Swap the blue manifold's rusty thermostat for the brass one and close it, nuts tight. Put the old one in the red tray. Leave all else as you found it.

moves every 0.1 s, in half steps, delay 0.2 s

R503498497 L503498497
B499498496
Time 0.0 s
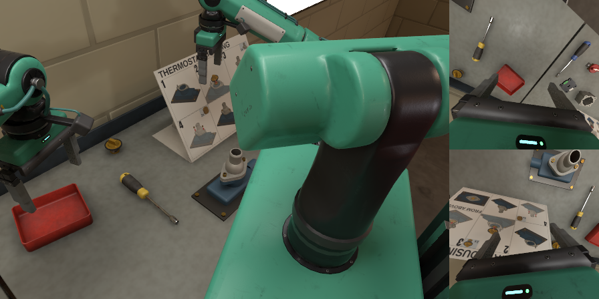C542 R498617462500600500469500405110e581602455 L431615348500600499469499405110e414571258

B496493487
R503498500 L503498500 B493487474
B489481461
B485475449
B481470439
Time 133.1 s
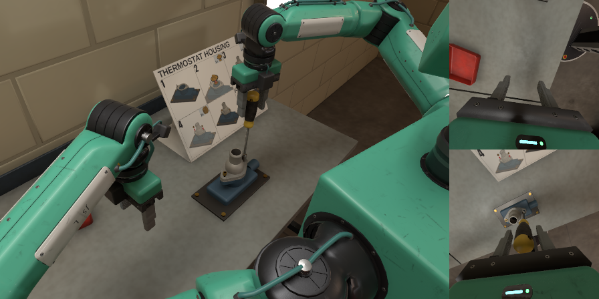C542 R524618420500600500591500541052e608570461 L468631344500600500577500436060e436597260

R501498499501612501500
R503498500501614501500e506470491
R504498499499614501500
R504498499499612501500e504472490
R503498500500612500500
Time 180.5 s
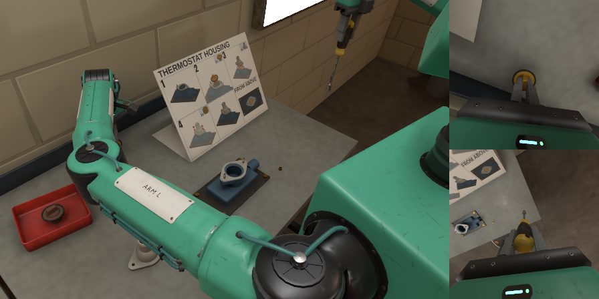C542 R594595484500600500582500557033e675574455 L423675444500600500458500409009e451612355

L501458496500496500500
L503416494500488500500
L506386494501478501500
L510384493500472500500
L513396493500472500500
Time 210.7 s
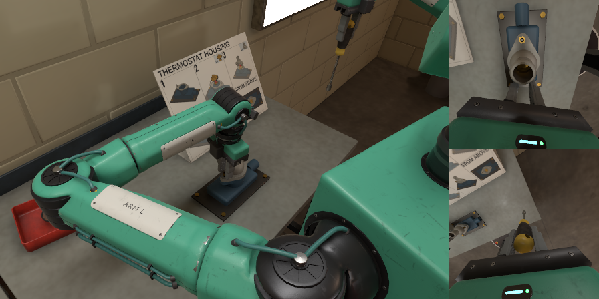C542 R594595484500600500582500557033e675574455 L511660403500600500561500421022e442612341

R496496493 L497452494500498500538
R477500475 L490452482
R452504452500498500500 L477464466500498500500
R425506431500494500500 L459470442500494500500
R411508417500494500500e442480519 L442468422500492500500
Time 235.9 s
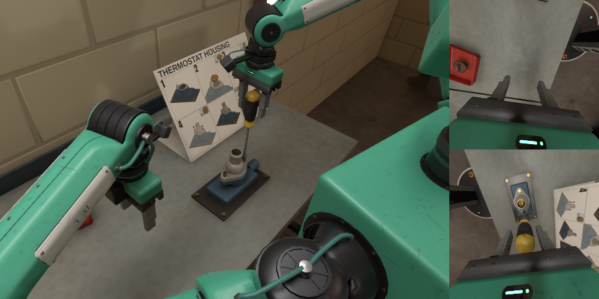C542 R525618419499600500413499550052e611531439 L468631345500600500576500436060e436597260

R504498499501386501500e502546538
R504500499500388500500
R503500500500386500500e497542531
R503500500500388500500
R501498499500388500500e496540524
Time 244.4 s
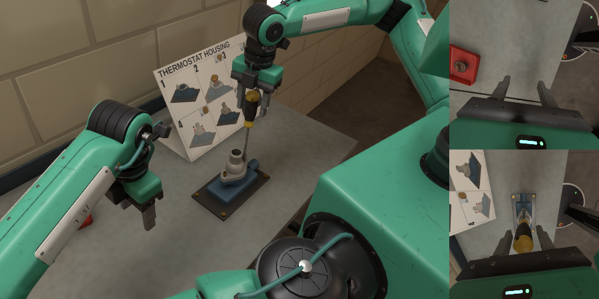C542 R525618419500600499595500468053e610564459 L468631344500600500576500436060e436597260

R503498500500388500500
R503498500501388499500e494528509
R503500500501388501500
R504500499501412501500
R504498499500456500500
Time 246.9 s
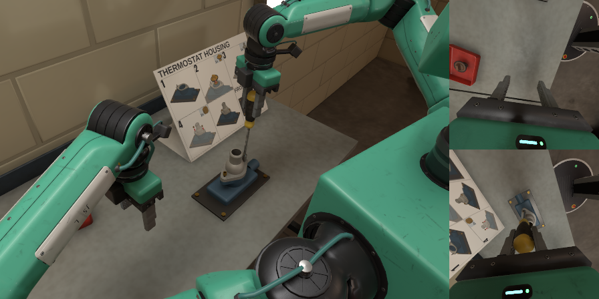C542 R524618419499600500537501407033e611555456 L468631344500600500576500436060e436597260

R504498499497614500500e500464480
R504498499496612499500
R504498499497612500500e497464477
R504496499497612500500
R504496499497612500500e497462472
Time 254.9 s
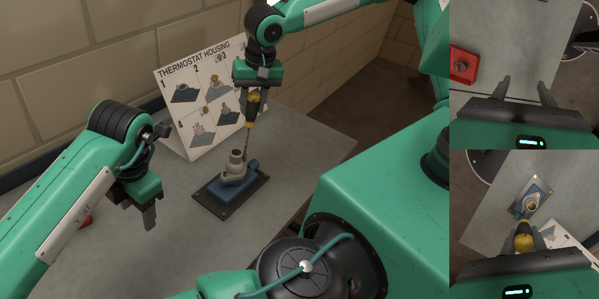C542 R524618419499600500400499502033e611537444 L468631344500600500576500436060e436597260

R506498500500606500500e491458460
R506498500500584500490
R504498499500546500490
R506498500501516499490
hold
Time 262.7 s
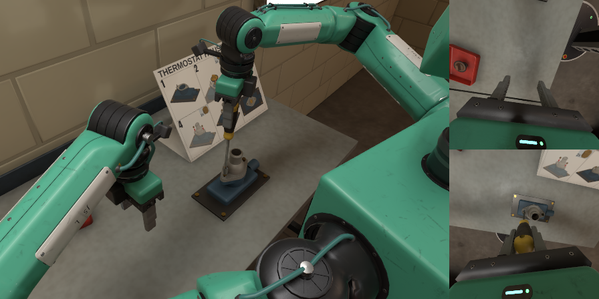C542 R511615403499600500533500594032e588575455 L468631344500600500576500436060e436597260

R503496500
R503494500
R504494499
hold
hold
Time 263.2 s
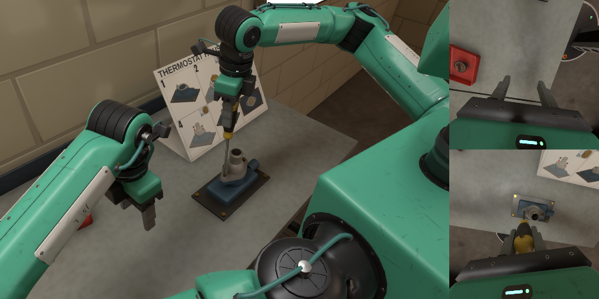C542 R511615403499600500533501594032e588575455 L468631345500600500576500436060e436597260

hold
R506496500
hold
R504498499
R503502500
R503506500
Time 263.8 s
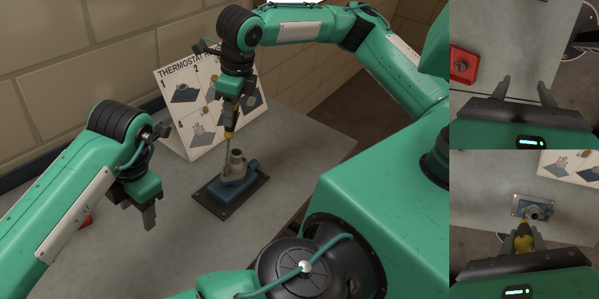C542 R511614403499600500533501594032e588575455 L468631344500600500576500436060e436597260

R503508500
R504510499
R504512499
hold
hold
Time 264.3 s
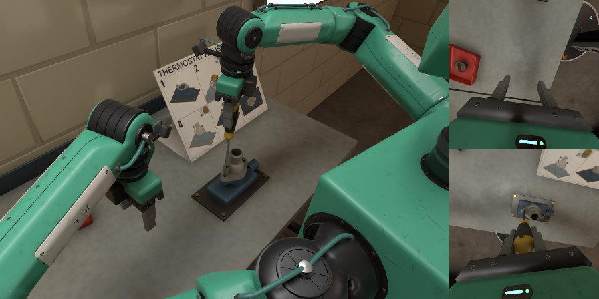C542 R511615403499600500533500594032e588575455 L468631344500600500576500436060e436597260

R500506500
R500500500499498499500
R500500500500496500500
R500500500500494500500
R500500500500502500500
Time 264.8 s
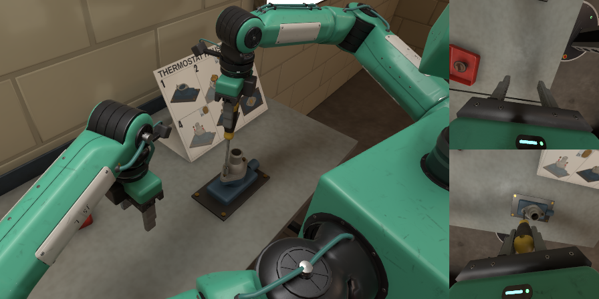C542 R511615403500600500532501595032e588575455 L468631344500600500576500436060e436597260

R500500500501510501500
R500500500501502501500
R501500501501492501500
R501498501500496500500
R503498500500506503500
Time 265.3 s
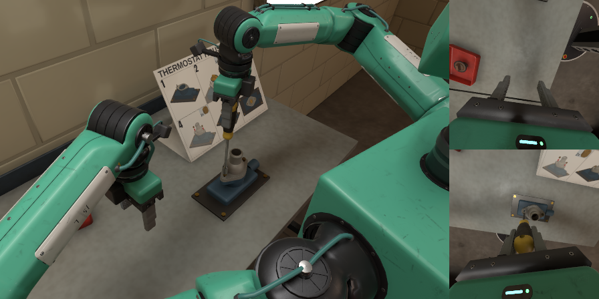C542 R510615403500600500532500595032e587576454 L468631344500600500576500436060e436597260

R504500499
R506500497501500501500
R504506499
R504508499
hold
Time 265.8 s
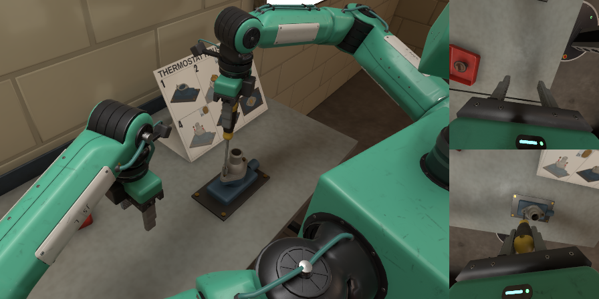C542 R511615403499600500533500594032e588576455 L468631344500600500576500436060e436597260

R506500500
hold
hold
R504498499500544497500e499486496
R504500499500588497500
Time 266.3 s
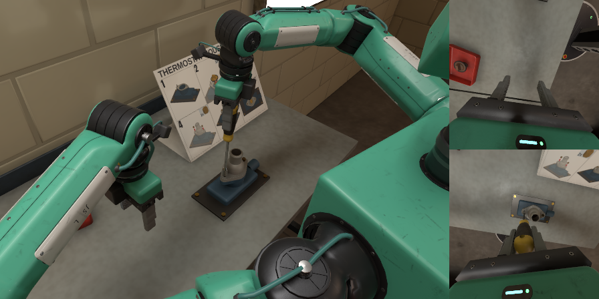C542 R511617403499600500533500594032e588577455 L468631344500600500576500436060e436597260

R504500499501606499500e503474494
R506500497501604499500
R504500499500606497500e504472493
R504500499499608499500
R506500500499608499500
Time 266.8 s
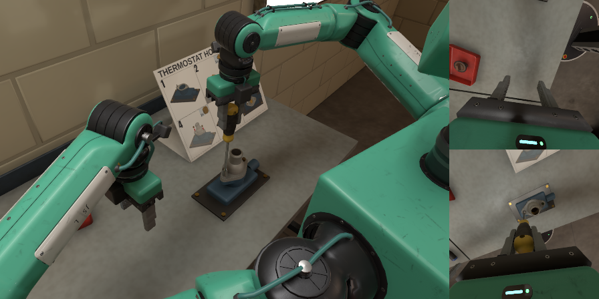C542 R511617403499600501590500543032e589570454 L468631344500600500576500436060e436597260

R506500497500608500500e504476493
R506500497500608500500
R504500499499606499500e503470489
R504500499499606499500
R504498499499608499500
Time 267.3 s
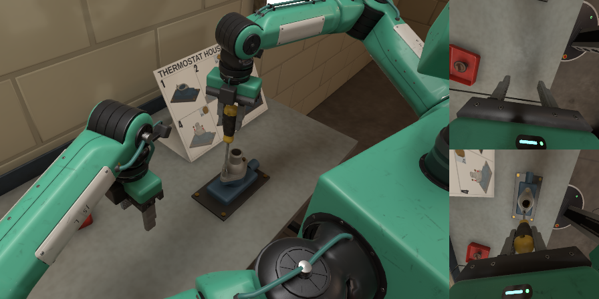C542 R511618403499600501585501448032e591563452 L468631344500600500576500436060e436597260

R504498499499608499500e501470487
R504498499499608499500
R504498499500606500500e503466483
R504498499500606500500
R504498499499608499500e503464480
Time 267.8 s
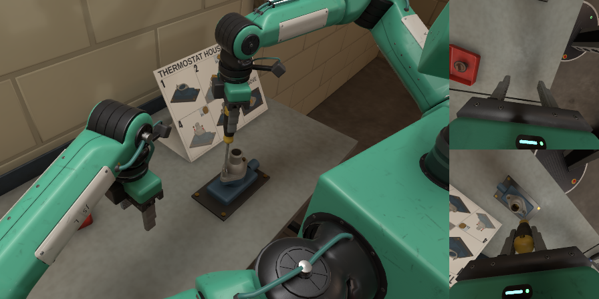C542 R511618403500600500503501400032e593554448 L468631344500600500576500436060e436597260

R503498500499608499500
R504498499500608500500e501462476
R506498500501606499500
R506498500500608500500e501460470
R504496501500608500500
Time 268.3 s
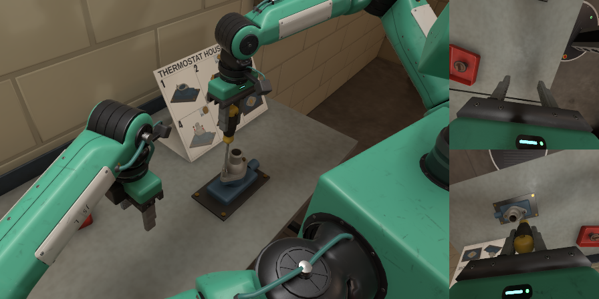C542 R511618403500600500418500442032e594544443 L468631344500600500576500436060e436597260

R504496501501608499500e497458463
R503496500501608499500
R504496499501608499500e494456458
R506496500501606499500
R506496500501606499500e494458452
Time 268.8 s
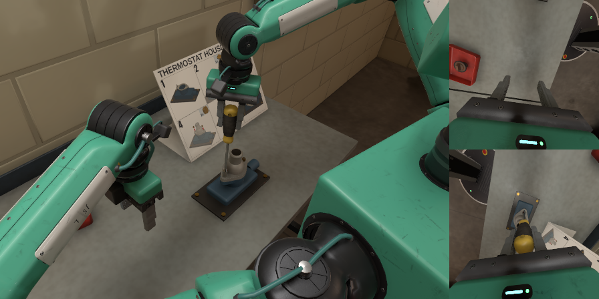C542 R511618403500600500407500537032e595533434 L468631344500600500576500436060e436597260

R506496500501600499500e493458445
R506496500501564499500
R504496499501524499500
R504498501
hold
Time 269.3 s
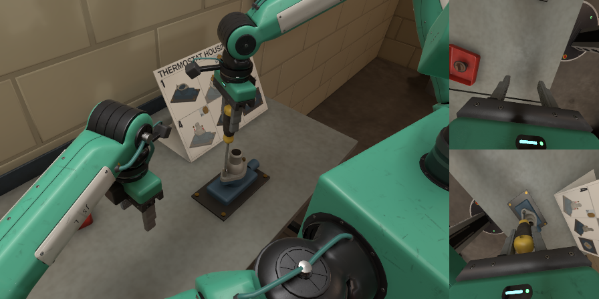C542 R511618403499600500459499591032e595525424 L468631344500600500576500436060e436597260

R504498501501500499520
R504498499501500499500
hold
hold
R503500500500492500500
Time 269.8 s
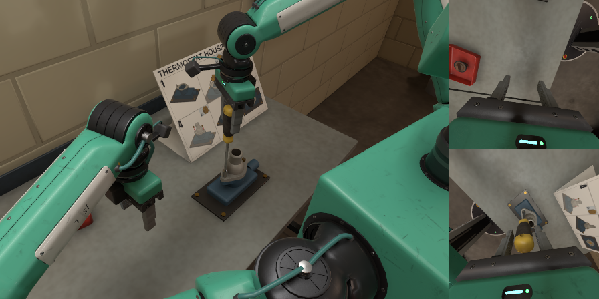C542 R511618403500600500460500591052e594525424 L468631344500600500576500436060e436597260

R503500500500454500500e497518520
R503500500500412500500
R503498500500392500500
R503500500500388500500e497546548
R503500500500386500500
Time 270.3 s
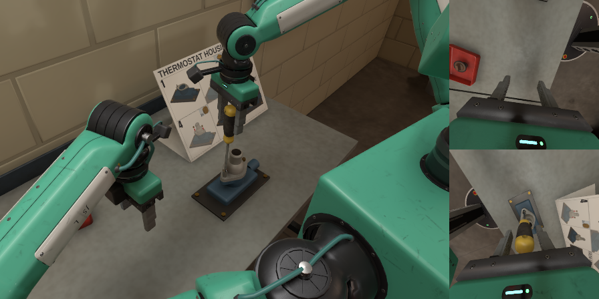C542 R511618403500600500425500566052e595531431 L468631344500600500576500436060e436597260

R504498499501388499500e494544537
R504498499501388499500
R501498499500388500500e494544534
R503500500500388500500
R503500500500386500500e493544527
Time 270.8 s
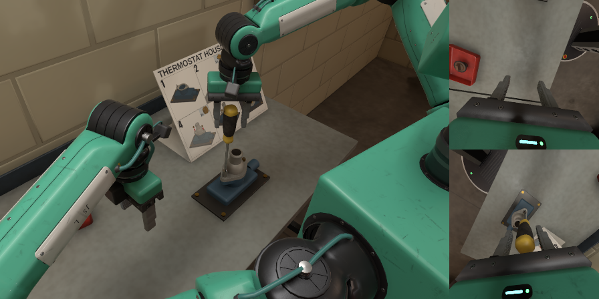C542 R511618403500600501405500470052e594542441 L468631344500600500576500436060e436597260

R504500499500388500500
R503498497500388500500e490542521
R503498497501388499500
R503498500501386499500e490536516
R503500500500388500500
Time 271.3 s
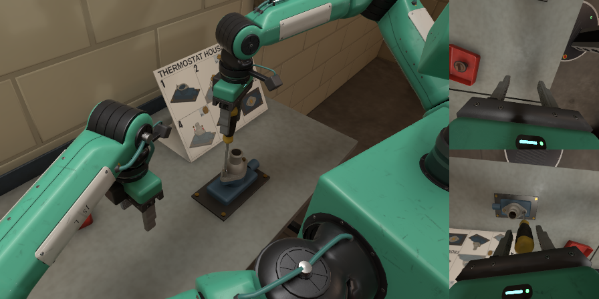C542 R511618403500600500477500403052e593553448 L468631344500600500576500436060e436597260

R503500500500388500500
R503500500500388500500e490536513
R503498500501388499500
R504498499501388499500e492530509
R503500497500388500500
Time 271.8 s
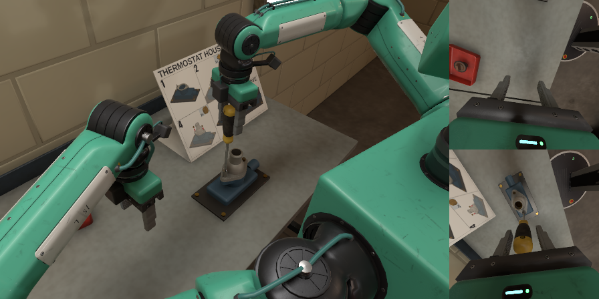C542 R511618403500600500572500431052e591563452 L468631345500600500576500436060e436597260

R504498499500386500500e494530509
R503498500500386500500
R503498500500388500500
R503500500500388500500e490528504
R503500497500388500500
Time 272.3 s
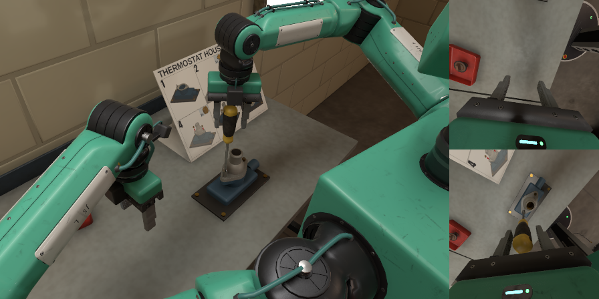C542 R511618403500600500596500527052e589571454 L468631344500600500576500436060e436597260

R503498497500388500500e492526503
R503498500500388500500
R503498500500396500500e493520501
R504500499500432500500
hold
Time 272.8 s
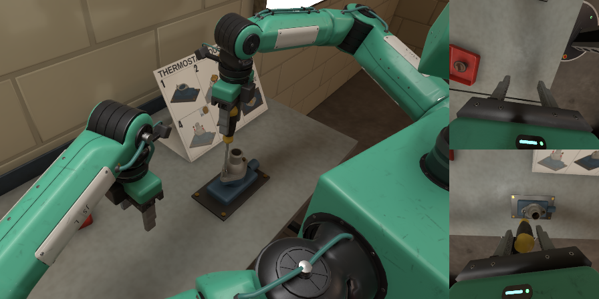C542 R511618403500600500527500596052e587578455 L468631344500600500576500436060e436597260

hold
R503498500500500500460
R503498500500500500460
R501498499501500501460
R501498499501500501467
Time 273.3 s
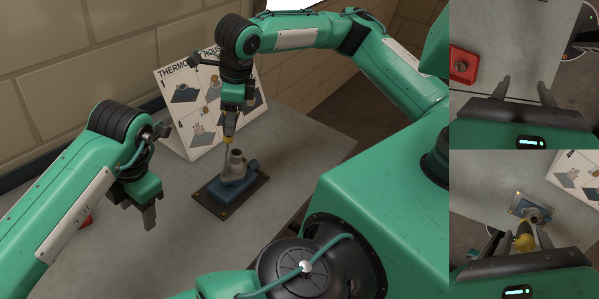C542 R511618403500600500507500600042e587578455 L468631344500600500576500436060e436597260

R503498500500508500500
R503498500500546500500
R503498500501588501500e507480499
R503498500501608501500
R503498500501614501500
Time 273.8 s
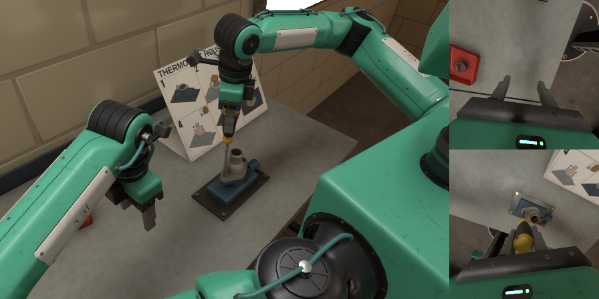C542 R511618403501600500529500596034e588576455 L468631344500600500576500436060e436597260

R503498500501612501500e506472494
R504498501501612501500
R504498501501612499500
R504498501501614499500e503470492
R504498501501614499500
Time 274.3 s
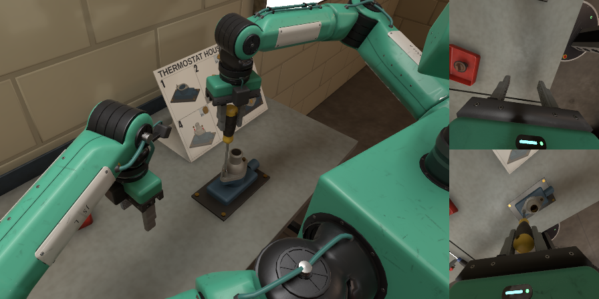C542 R511618403499600500597501525034e590570454 L468631344500600500576500436060e436597260

R506498500501614499500e503466489
R506498500501612499500
R506498500500612497500e500466486
R506498500500612497500
R506498500500614497500e500464483
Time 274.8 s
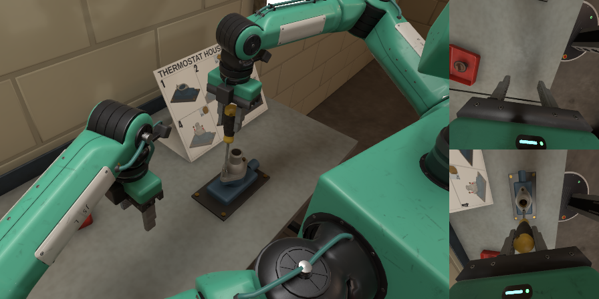C542 R511618403498600500571501429034e592561452 L468631344500600500576500436060e436597260

R504498499499614499500
R504498499499612499500e501464482
R504498499499612499500
R504498499499612499500e503462477
R504498499500614500500
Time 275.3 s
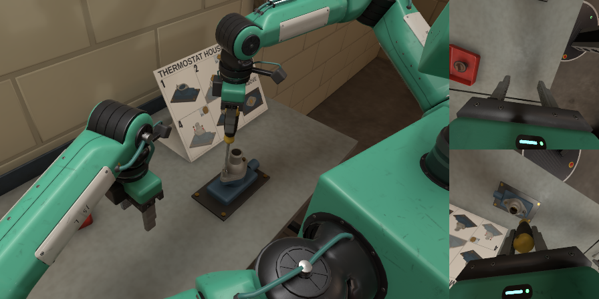C542 R511618403499600500475500403034e593551447 L468631344500600500576500436060e436597260

R504498499500612500500e501460473
R503498500500612500500
R503496500500614500500e500458469
R503496500500612500500
R506496500500612500500e498456462
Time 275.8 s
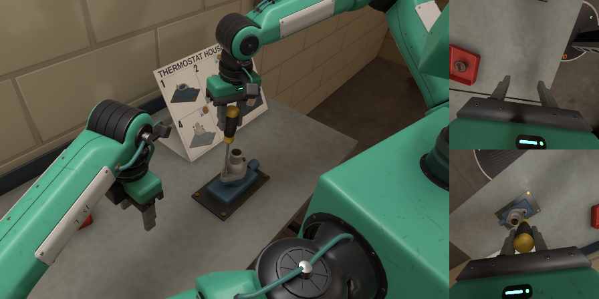C542 R511618403500600500404500472034e594541440 L468631344500600500576500436060e436597260

R506496500500612500500
R506496500501614499500e497454452
R504496499501612499500
R503496500501604499500e490456442
R504496501501566499500
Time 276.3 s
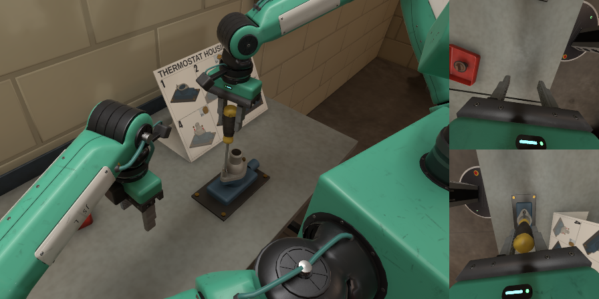C542 R511618403499600500427500568034e595529429 L468631344500600500576500436060e436597260

R504496501501526499500
hold
hold
R506498500501498499519
R504498499
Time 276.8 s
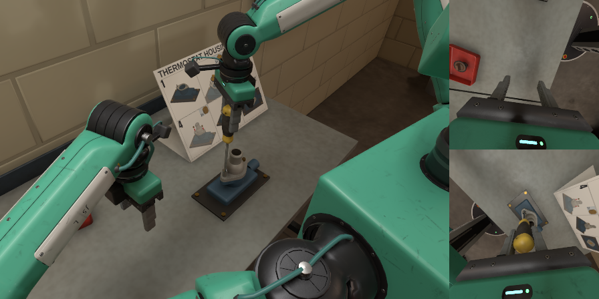C542 R511618403500600499460500592034e595525424 L468631344500600500576500436060e436597260

hold
hold
R503498500500492500500
R503500500500454500500e497516520
R504500499500414500500
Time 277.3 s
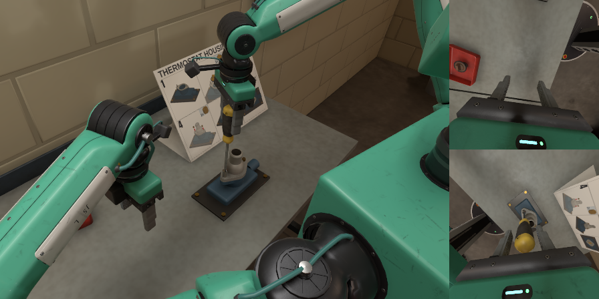C542 R511618403500600500459500591053e594525425 L468631344500600500576500436060e436597260

R504500499500392500500
R503498500500388500500e499546547
R503498500500388500500
R501498499500388500500e496544538
R503500500500388500500
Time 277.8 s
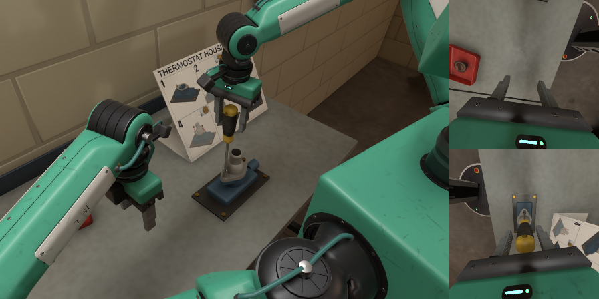C542 R511618403500600500405500531053e595535436 L468631345500600500576500436060e436597260

R503500500501388499500
R504500499501388499500e493544530
R504498499500388500500
R504498499500388500500e493542524
R503500500500388500500
